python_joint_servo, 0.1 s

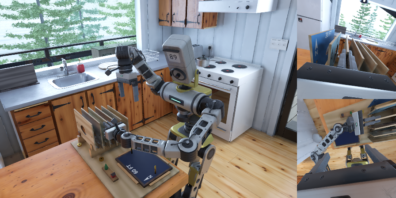R joints 145 6 -118 61 -30 97 -132, 426 -12 392, 3 14 -99, 0 -99 -14, 110. L joints 75 16 -82 77 -15 30 -89, 492 -163 199, 0 -100 0, -100 0 0, 6. Torso joints 442. Base. Camera 927 770 802, -56 -71 -42, -77 63 -3
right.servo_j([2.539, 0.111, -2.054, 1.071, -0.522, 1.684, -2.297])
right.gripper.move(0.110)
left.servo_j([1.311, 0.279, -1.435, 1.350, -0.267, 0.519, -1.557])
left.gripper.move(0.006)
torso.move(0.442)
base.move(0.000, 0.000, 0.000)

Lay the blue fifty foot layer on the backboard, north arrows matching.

right.servo_j([2.540, 0.111, -2.054, 1.073, -0.522, 1.684, -2.296])
left.servo_j([1.364, 0.286, -1.439, 1.367, -0.263, 0.509, -1.505])
left.gripper.move(0.000)
